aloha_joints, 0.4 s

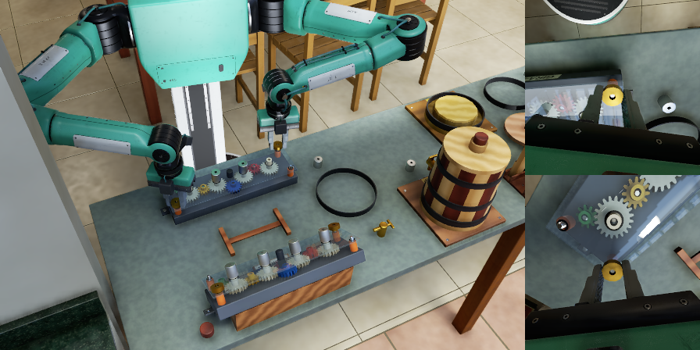R joints 92 35 -99 109 -91 82 98, 535 -118 75, 0 0 -100, 42 91 0, 27. L joints 96 52 -105 138 84 -80 -98, 381 193 76, 0 0 -100, 6 100 0, 27. Torso joints 590. Base. Camera 1423 -75 1092, -67 14 -73, 21 98 -1
[1.674, 0.909, -1.841, 2.404, 1.471, -1.399, -1.703, 0.25, 1.603, 0.612, -1.728, 1.897, -1.593, 1.431, 1.713, 0.25, 0.590, 0.000, 0.000, 0.000]

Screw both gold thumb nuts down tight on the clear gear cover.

[1.698, 0.904, -1.863, 2.399, 1.487, -1.389, -2.544, 0.19, 1.604, 0.614, -1.724, 1.895, -1.589, 1.435, 2.546, 0.19, 0.588, 0.000, 0.000, 0.000]
